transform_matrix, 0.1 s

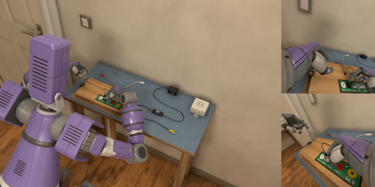R 485 -24 57, -26 68 -68, 93 36 0, 0, tips 16 37 124, 16 59 125, 6 45 63, -10 43 56. L 511 126 146, 21 -74 -64, -96 -27 0, 19, tips 15 -23 124, 15 -70 126, 6 -44 74, -10 -41 66. Base. Camera -382 -677 1202, 62 31 -72, 47 -88 3
right matrix: -0.240 0.935 -0.263 0.485 0.637 0.356 0.684 -0.024 0.733 -0.003 -0.680 0.057; gripper: 0.000; thumb: 0.016 0.037 0.124; index: 0.016 0.059 0.125; middle: 0.006 0.045 0.063; ring: -0.010 0.043 0.056
left matrix: 0.178 -0.962 0.208 0.511 -0.618 -0.274 -0.737 0.126 0.766 0.003 -0.643 0.146; gripper: 0.019; thumb: 0.015 -0.023 0.124; index: 0.015 -0.070 0.126; middle: 0.006 -0.044 0.074; ring: -0.010 -0.041 0.066
base: 0.000 0.000 0.000

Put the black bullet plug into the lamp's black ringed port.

right matrix: -0.239 0.935 -0.263 0.484 0.638 0.356 0.683 -0.024 0.732 -0.005 -0.681 0.053; thumb: 0.018 0.057 0.116; index: 0.019 0.040 0.117; ring: -0.011 0.042 0.056
left matrix: 0.178 -0.962 0.207 0.511 -0.618 -0.274 -0.737 0.126 0.766 0.003 -0.643 0.146; thumb: 0.015 -0.023 0.125; ring: -0.010 -0.041 0.067
